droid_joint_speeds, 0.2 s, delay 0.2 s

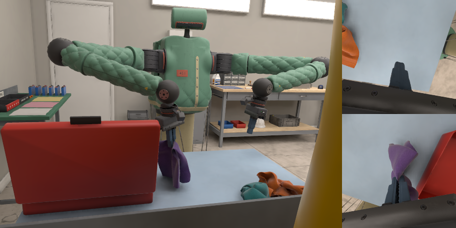R joints 98 52 -110 114 95 -71 29, 698 -222 165, -5 13 -99, 50 -86 -13, 3. L joints 93 57 -104 129 87 -70 -19, 587 181 171, -1 -18 -98, -100 2 0, 0. Torso joints 755. Base. Camera 1623 -450 504, -95 23 -22, 22 97 4

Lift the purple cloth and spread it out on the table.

[0.00, 0.11, -0.01, -0.05, 0.01, 0.07, 0.52, 0.98, 0.00, 0.00, 0.00, 0.00, -0.01, 0.00, 0.00, 1.00, 0.003, 0.000, 0.000, 0.00]
